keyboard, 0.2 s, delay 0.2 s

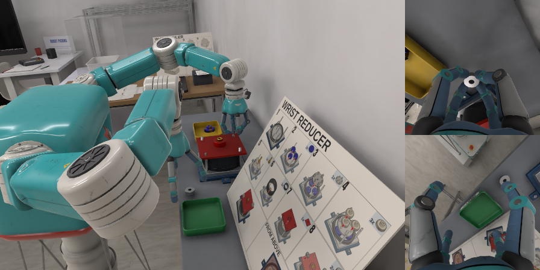R -96 400 603, -1 100 1, 100 1 8, 121, tips 0 -67 123, 67 0 123, 0 67 123, -67 0 124. L 80 461 970, 0 100 0, 99 0 15, 20, tips 0 14 122, 16 0 122, 0 -19 123, -16 0 122. Base. Camera 510, -3 43 90, 100 8 0

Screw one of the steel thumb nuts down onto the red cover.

L> a25 r18 s21 q19 x15
